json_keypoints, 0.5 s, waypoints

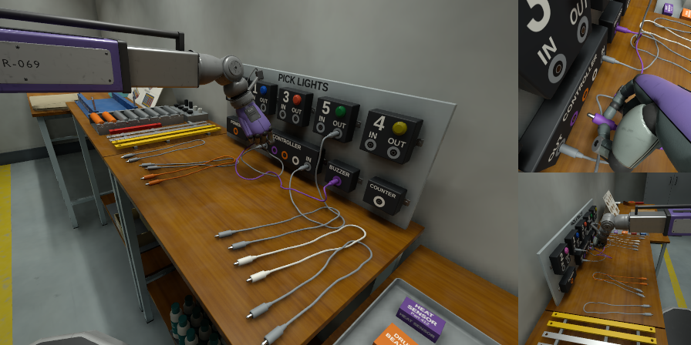R 767 -75 106, 48 31 -82, -4 -93 -37, 0, tips 17 37 104, 20 57 102, 7 32 70, -8 29 64, -17 31 55. Base. Camera 232 -633 390, 61 65 -46, 75 -66 6
{"arm": {"points": [709.4, -112.8, 204.2, 766.9, -66.1, 109.3, 766.2, -84.6, 101.9], "thumb": [17.2, 37.4, 104.5], "index": [19.6, 56.8, 102.1], "middle": [6.7, 31.9, 69.6], "ring": [-7.9, 28.5, 63.6], "little": [-16.6, 30.9, 55.4]}, "base": [0.0, 0.0, 0.000]}

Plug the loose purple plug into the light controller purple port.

{"arm": {"points": [719.9, -110.5, 146.9, 777.6, -63.6, 52.3, 777.0, -82.1, 44.8], "thumb": [21.6, 62.5, 83.9], "index": [24.3, 36.5, 84.7], "middle": [6.7, 32.0, 69.8], "ring": [-8.3, 28.0, 61.9], "little": [-16.0, 30.8, 56.1]}, "base": [-0.2, -0.2, 0.000]}
